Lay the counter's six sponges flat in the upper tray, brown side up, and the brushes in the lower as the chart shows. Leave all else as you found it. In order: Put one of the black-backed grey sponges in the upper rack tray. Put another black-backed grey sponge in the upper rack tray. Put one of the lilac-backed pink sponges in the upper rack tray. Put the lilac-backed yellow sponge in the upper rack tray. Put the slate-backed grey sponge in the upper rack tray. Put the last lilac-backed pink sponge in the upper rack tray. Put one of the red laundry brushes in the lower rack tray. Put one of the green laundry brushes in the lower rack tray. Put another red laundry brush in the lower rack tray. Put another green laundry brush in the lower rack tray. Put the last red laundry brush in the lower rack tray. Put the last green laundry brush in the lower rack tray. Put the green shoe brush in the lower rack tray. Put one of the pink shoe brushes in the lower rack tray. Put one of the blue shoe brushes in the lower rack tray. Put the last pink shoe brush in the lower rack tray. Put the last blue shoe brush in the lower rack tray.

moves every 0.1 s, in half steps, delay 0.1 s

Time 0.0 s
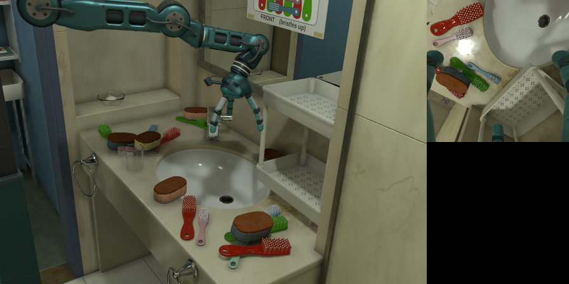C526 R525641575500600500577500563148t500416653i573542653m427542653e477562571

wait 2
R505506495504498499500
R511514487508494498500
R517522477512488497500
R524530465514484496500
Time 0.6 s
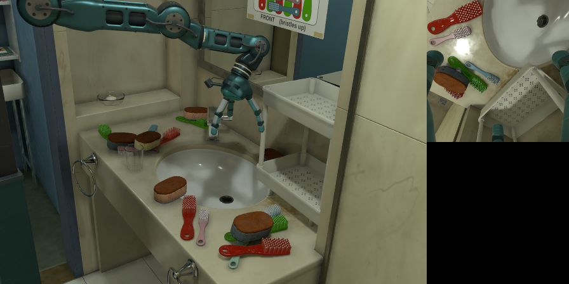C526 R526642573501600503576498565148t500416653i573542653m427542653e478563569

R524538452517478495500
R524544442519474493500e495556450
R523544430518470491500e487566445
R515548417518466489500
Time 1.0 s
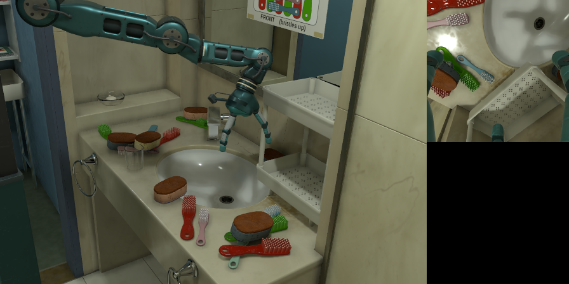C526 R531650564503599516565486575148t500416653i573542653m427542653e477574560

R508548405515460488500
R494548394511456489500
R481546385506456490500
R467544378499454490500
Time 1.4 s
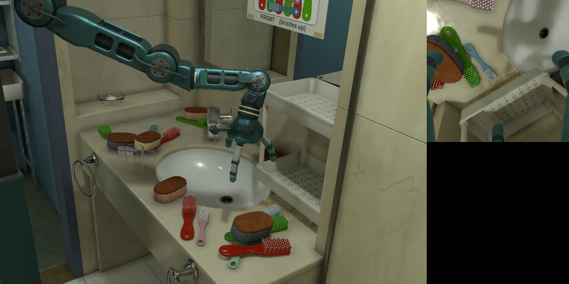C526 R532660544504596528539473588148t500416653i573542653m427542653e471590546

R452542376495454491500
R438538378492456494500
R430530380486456495500
R426524385483458498500
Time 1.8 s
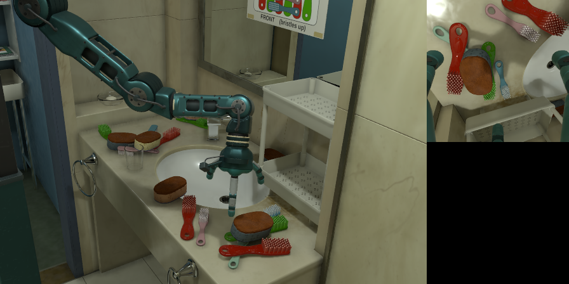C526 R522669517500596527506473596148t500416653i573542653m427542653e459606534

R422520395480464501500
R423514407480468503500
R429508420481472505500
R437504434483478507500
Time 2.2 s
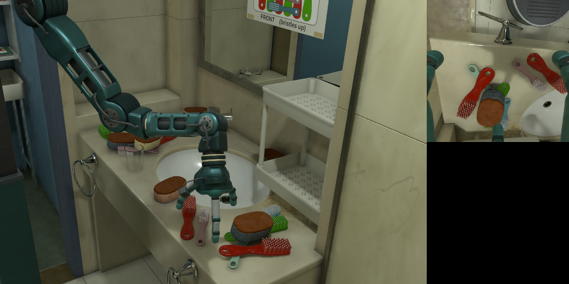C526 R505674494494599513478486596148t500416653i573542653m427542653e444618529

R449502448485482506500
R461500463489488505500
R475500478493492504500
R489500490
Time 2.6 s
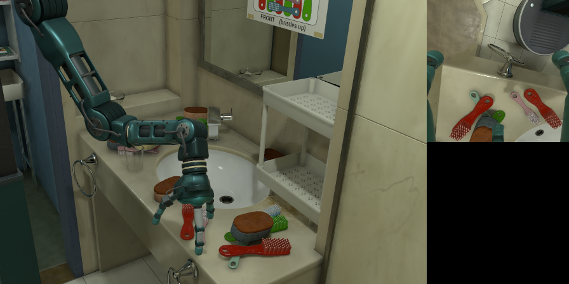C526 R494674481489599501465495594148t500416653i573542653m427542653e436623528

R498500499498500501500
hold
hold
hold
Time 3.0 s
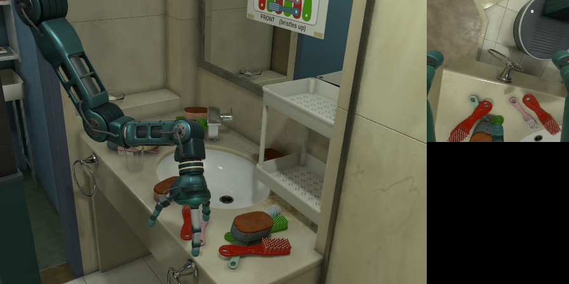C526 R492674480488599499464496593148t500416653i573542653m427542653e435624528

B504500500
B513500500
B525500500
B536500500
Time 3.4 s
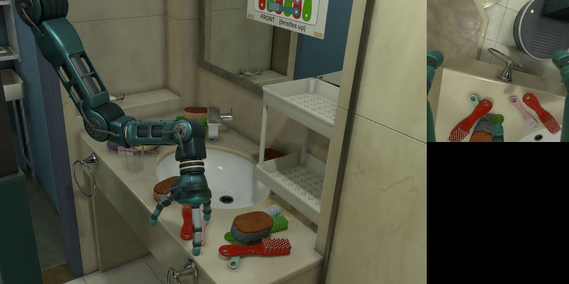C526 R493674481488599500464496593148t500416653i573542653m427542653e437624530

R508502506 B545500500
B554500500
B560500500
B564500500
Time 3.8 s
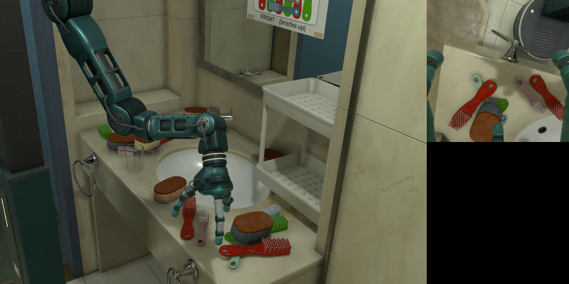C526 R509674493488599499464496593148t500416653i573542653m427542653e452624542

B565500499
B565500499
B561500500
B557500500
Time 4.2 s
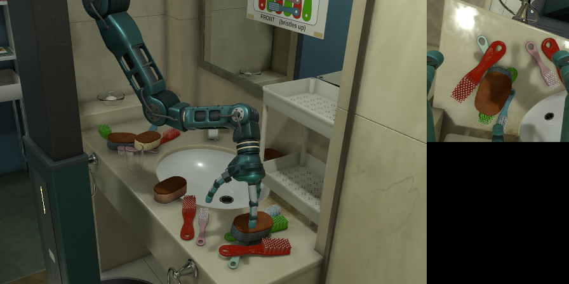C526 R530674511488599499464496593148t500416653i573542653m427542653e473624559

B550500500
B541500500
B531500500
B519500500
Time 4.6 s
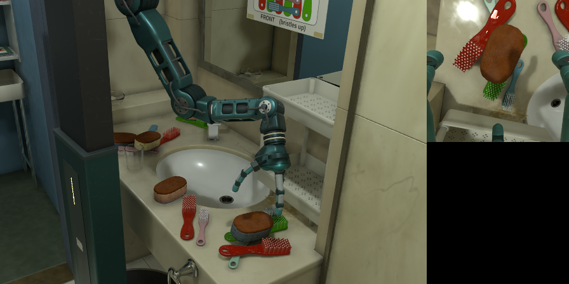C526 R548674525488599499464496593148t500416653i573542653m427542653e490624573

B508500500
hold
hold
hold
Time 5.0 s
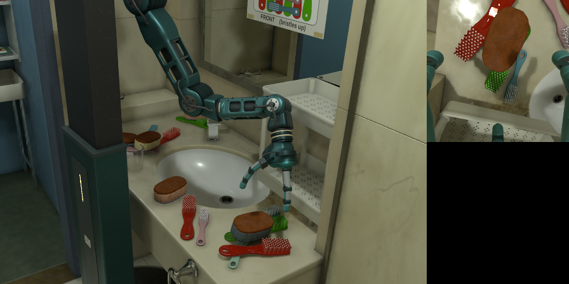C526 R552674528488599499464496593148t500416653i573542653m427542653e494624576

hold
hold
hold
hold
